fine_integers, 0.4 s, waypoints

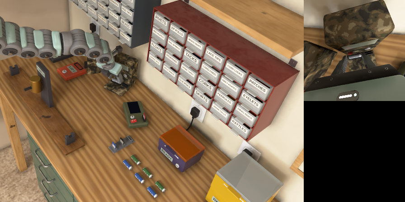R 724 -58 43, 43 17 -88, 35 -94 -1, 52. Camera -26 -1030 1052, 54 50 -68, 75 -65 12
72401,-5828,4327,-29130,-5292,-7189,5228

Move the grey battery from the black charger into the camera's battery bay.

72431,-5862,4356,-29143,-5303,-7198,3005
